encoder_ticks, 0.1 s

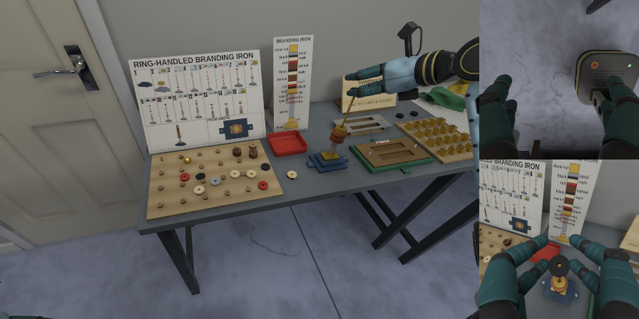R joints 30 54 12 102 71 -79 78, 571 -405 1058, 80 29 -52, 35 -94 1, 24, tips 19 -21 131, 19 20 131, -19 21 131, -19 -21 131. L joints 85 114 -105 143 -105 76 -59, 251 369 789, 0 0 -100, 0 -100 0, 112, tips 19 66 131, 19 -66 131, -19 -66 131, -19 66 131. Torso joints 599. Base. Head -12 45. Camera 131 -17 1302, 69 -15 -71, -21 -98 0
2384,2660,2187,3211,2861,1146,2939,24,19,-21,131,19,20,131,-19,21,131,-19,-21,131,3012,3344,851,3680,853,2918,1378,112,19,66,131,19,-66,131,-19,-66,131,-19,66,131,599,0,0,2048,1912,2559

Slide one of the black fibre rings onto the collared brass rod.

2380,2659,2190,3210,2861,1147,2937,25,19,-20,131,19,20,131,-19,15,129,-19,-15,130,3012,3344,851,3680,853,2918,1378,112,19,66,131,19,-66,131,-19,-66,131,-19,66,131,599,0,0,2048,1913,2559
